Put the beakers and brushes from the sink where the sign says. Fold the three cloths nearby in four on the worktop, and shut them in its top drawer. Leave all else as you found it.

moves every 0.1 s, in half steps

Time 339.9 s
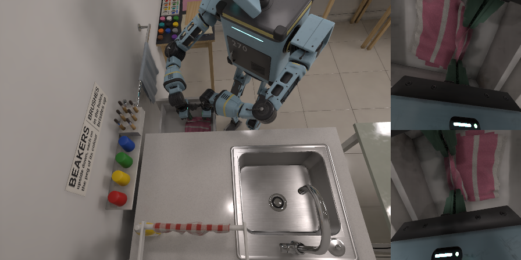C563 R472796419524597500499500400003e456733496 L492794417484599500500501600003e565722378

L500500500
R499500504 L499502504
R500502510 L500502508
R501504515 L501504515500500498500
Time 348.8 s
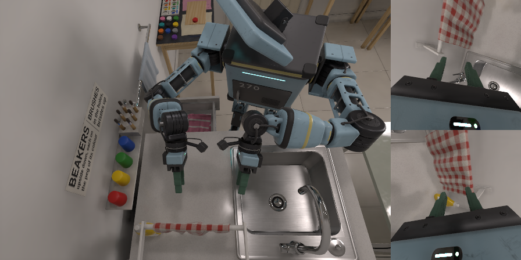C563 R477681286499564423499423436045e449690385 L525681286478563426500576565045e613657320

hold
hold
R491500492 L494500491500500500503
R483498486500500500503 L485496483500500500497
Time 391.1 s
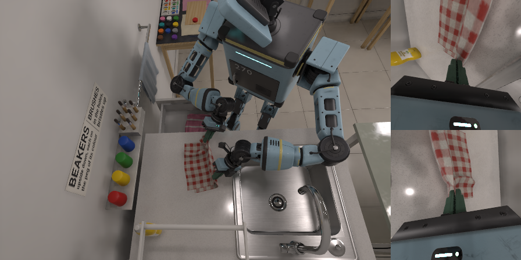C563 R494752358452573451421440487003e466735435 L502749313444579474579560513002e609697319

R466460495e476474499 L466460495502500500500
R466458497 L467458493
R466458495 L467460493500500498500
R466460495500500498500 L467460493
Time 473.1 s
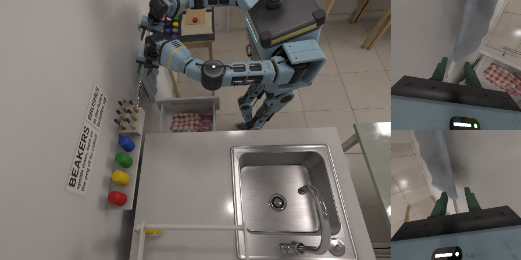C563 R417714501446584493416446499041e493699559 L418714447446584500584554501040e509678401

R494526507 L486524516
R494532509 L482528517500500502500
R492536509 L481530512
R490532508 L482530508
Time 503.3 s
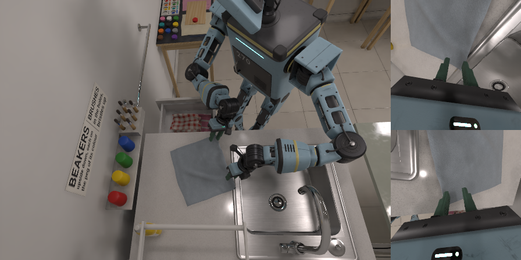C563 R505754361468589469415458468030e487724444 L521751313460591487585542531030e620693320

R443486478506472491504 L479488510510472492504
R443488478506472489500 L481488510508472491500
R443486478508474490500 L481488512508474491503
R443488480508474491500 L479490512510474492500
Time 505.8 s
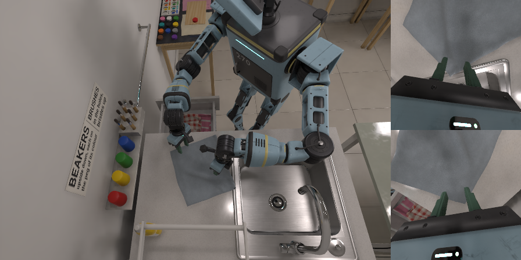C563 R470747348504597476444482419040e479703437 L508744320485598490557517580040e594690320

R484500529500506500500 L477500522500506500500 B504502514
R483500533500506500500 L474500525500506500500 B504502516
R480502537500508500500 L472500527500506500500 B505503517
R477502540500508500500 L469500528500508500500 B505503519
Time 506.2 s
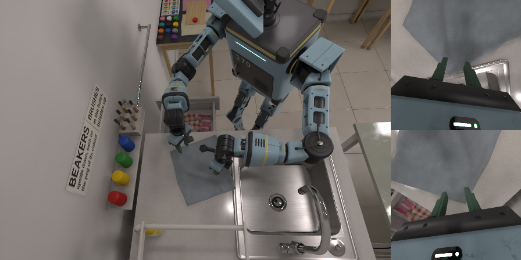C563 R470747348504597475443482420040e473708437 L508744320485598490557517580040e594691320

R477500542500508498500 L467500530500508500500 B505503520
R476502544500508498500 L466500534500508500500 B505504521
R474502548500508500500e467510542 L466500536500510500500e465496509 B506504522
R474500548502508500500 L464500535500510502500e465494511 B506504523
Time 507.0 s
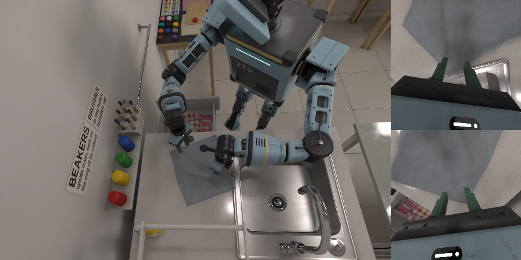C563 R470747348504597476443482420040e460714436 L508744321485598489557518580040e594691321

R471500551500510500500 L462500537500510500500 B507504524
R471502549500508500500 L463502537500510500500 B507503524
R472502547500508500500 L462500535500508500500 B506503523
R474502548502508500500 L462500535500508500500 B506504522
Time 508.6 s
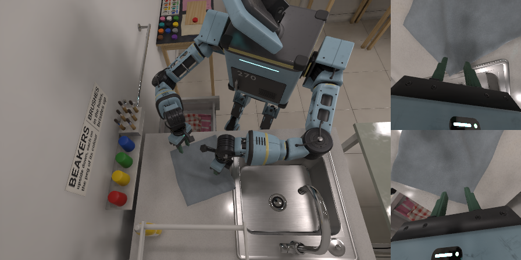C563 R470747348504597476443482420040e446720430 L509744320485598489557518580040e594691324

R498502502
hold
hold
hold
hold
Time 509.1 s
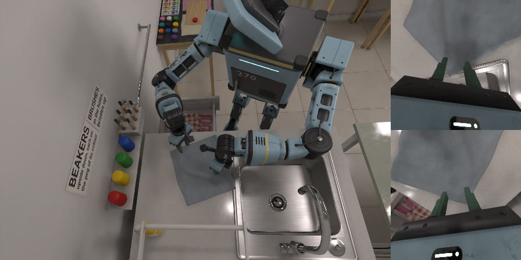C563 R470747348504597476443482420040e445720431 L508744321485598489557518580040e594691324

hold
hold
R501502494502494500500 L501502504502494500500
R503506486502486500500 L500506508502486500500
R503512478504478501500 L501512513504478501500
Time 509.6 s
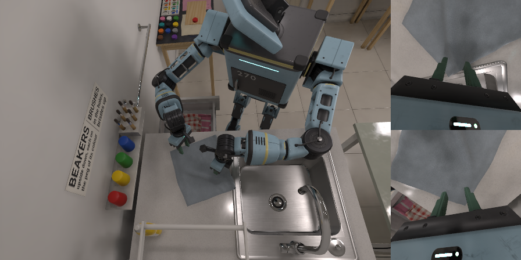C563 R470747347505597477447483417040e446720429 L508744321485598489553517583040e594691324

R503514474506472501500 L501516516506472501500
R504514472506468501500 L501516516507468504500
R504514472506470501500 L501514516505468503500
R504514472506470501500 L502514519506470501500
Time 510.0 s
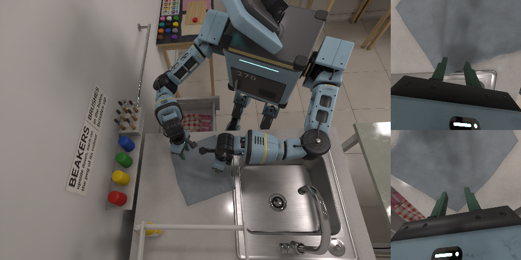C563 R471751341509598483467487407040e449718423 L509748325485598491532514594040e594694325

R504514470506468501500 L502514521508470502500
R502514470506470501500 L501516516507468504500
R502514472506470501500 L501516516505468503500
R502514472506470501500 L502516519506470501500e500506502
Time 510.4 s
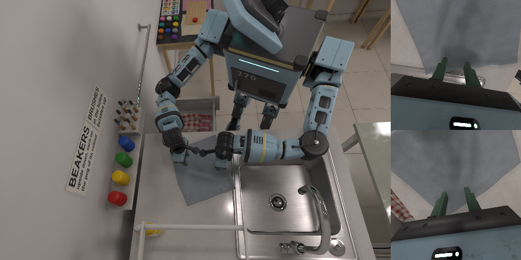C563 R472754335512599489487491401040e453716415 L509751328485599492512510599040e594698325

R502514472506470501500 L502514519506470501500
R502514472506468501500 L502514519506470501500
R502514472505468503500 L500516518508470502500
R502512470505470503500 L500516518507470504500
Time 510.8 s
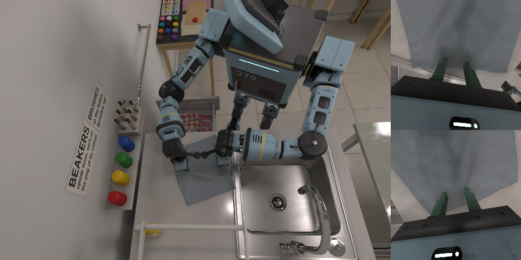C563 R473757329513599498514496401040e459712407 L509754333486599494487504599040e594700326

R502512472506472501500 L501514516505470503500
R501512476504476501500 L501512513504476501500
R501508484503482503500 L502508511504482501500
R500504492 L501504506
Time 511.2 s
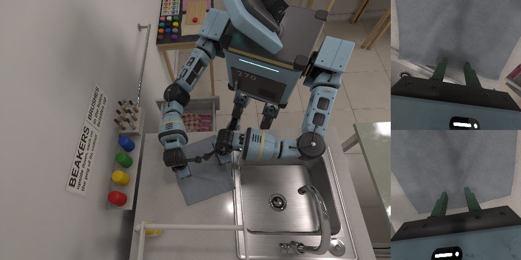C563 R473760324512599503531499405040e466708399 L509757336485599495470501595040e594702326

R500500498500498500500
R500500500 L500500500500500500500
hold
R498502500 L500502500
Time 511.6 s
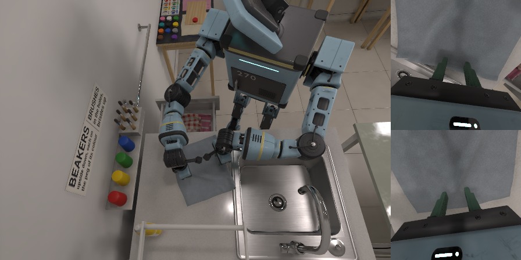C563 R473760324512599504533500406040e467708399 L509757336485599495467500595040e594703326

R494510499 L498512500
R490520500 L496522501
R489526502 L495526503
R487524501 L498524502
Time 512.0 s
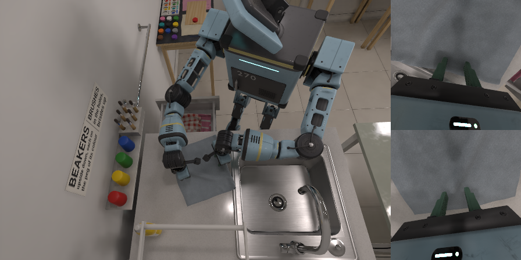C563 R471764324512599504533500405040e467709399 L509761336485599495467500595040e593705327

R492516500 L498516500
R498510500 L500510500
R502508498 L500508500
R500508500 L500510500
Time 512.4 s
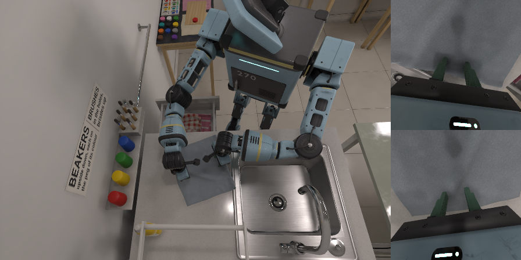C563 R471766324512599504533500406040e468710399 L508764336485599495467500595040e593706327

R500508500 L500508500
R500508500 L500508500
R500508500 L500508500
R500508500 L500508500
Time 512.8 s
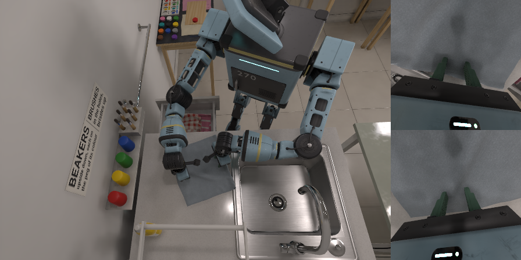C563 R471768324512599504533500406040e468711399 L508765336485599495467500595040e593707328

hold
hold
R498510500 L500510500
R500512500 L500512500
R500516500 L500514500
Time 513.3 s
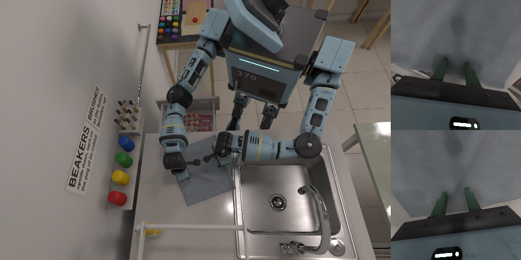C563 R471768324511599504533500406040e468710398 L508765336485599495467500595040e593707328

R500518500 L500516500
L500518500
hold
hold
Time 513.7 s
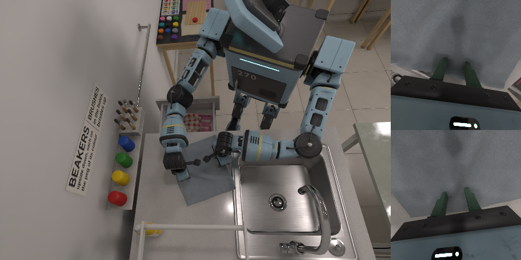C563 R471768324511599504533500406040e469710398 L508765336485599495467500595040e593707328

R500518500500500498497 L500518500500500498497
hold
hold
hold
R498518500500500498497 L500518498500500500497
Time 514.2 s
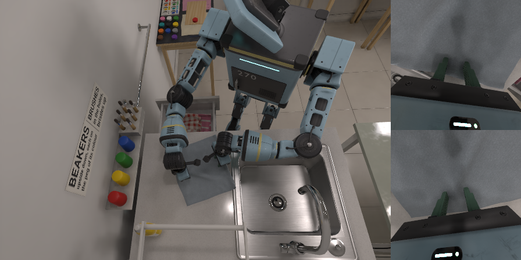C563 R471768324511599504533500406035e469710398 L508765337485599495467500595034e593707328

hold
R498518500500500498497
hold
R498518500500500500497 L500518498500500498497
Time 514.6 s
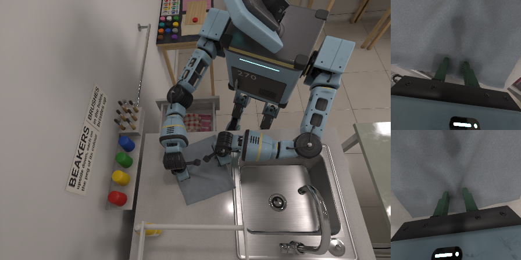C563 R471768324511599504533500406030e469710398 L508765337484599494467500595032e593707328

hold
hold
R498518500500500498500
R498518500500500498497 L501518496500500498497
R498518500500500498509
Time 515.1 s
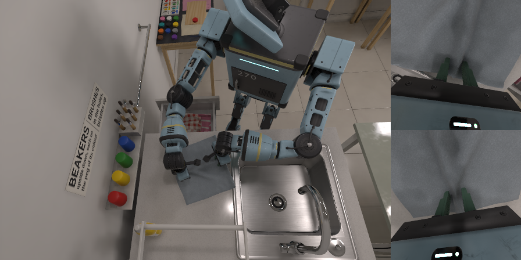C563 R471768324511599504533500406028e468711398 L508765337485599495468500595029e593707328

hold
hold
R498518502500500498497 L500518498500500498497
hold
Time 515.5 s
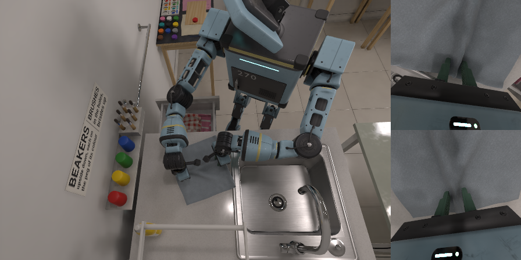C563 R471768324511599504533500406026e468711398 L508765337485599495468500595026e593707328

L500518498500500500497
hold
R498518500500500500497 L503518497500500498497
hold
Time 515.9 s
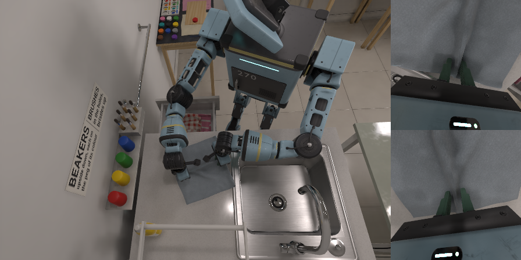C563 R471768324511599504533500406024e468711398 L508765337485599495468500595021e593707328

R498518500500500498497
hold
R498518500500500500497 L500518498500498498497
L500518498500498498496e500500498
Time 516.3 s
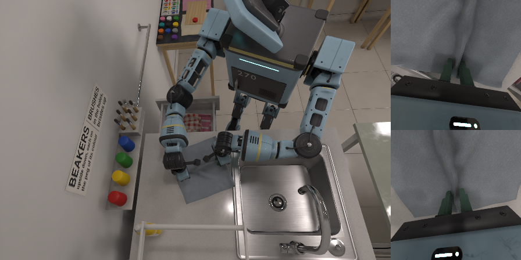C563 R471768324511599503533500406018e468711398 L508765337485599494467500594018e593707328

hold
hold
hold
R500518500502500498497
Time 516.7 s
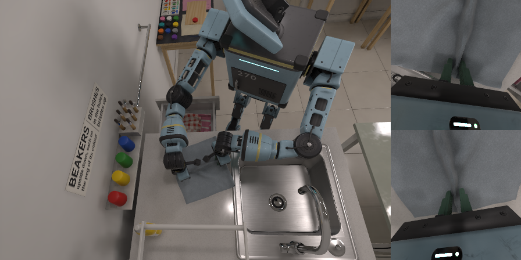C563 R471768324511599503533500406018e468711398 L508765337485599494467500594017e592706327

R500518500502500498496
L503518497500500500497
hold
hold
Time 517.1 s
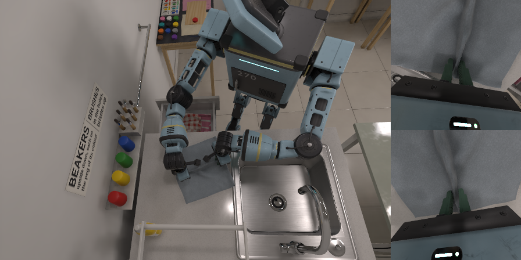C563 R471768323511599504533500406015e468711398 L508765337484599494467500594015e593706327

hold
R498518502500502498497 L502518498502500498496
hold
L500518498500500498500
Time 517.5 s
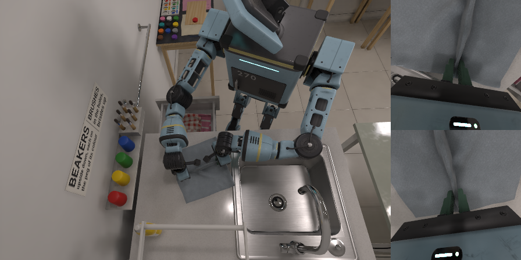C563 R471768323511599503533500405012e468711398 L508765337484599495467500594012e593707327

hold
R498518502502500498497 L502518498500500498497
hold
hold
R498518500500500500500
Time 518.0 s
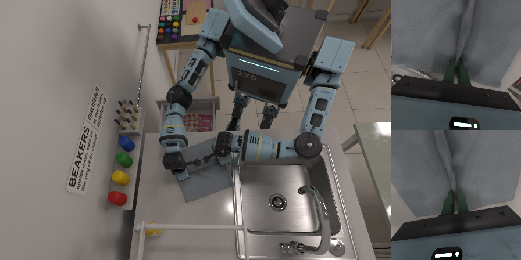C563 R471768323511599504533500406009e468711398 L508765337485599494467500595009e593706327

R498518500500500500497 L502518498500500498497
L502518498500500498506
R497518503502500498504
hold
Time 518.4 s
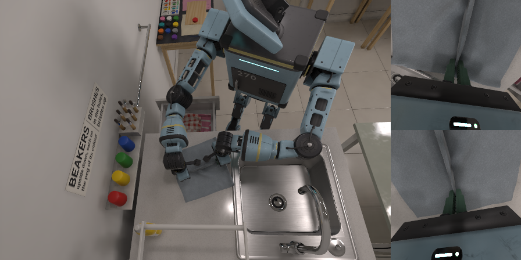C563 R471768323511599503533499406004e468711398 L508765336485599494467500595008e593706327

R498518502502500498497 L500518498502500498505
R498518502502500500497
hold
hold
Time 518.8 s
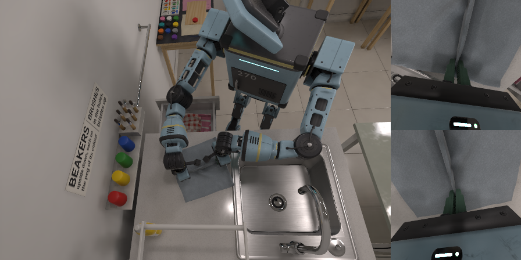C563 R471768323511599503533499406003e468711398 L508765336485599495467500595007e593706327

hold
hold
R497518503502502498504 L502518498500500498504
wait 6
R500512502 L500512498
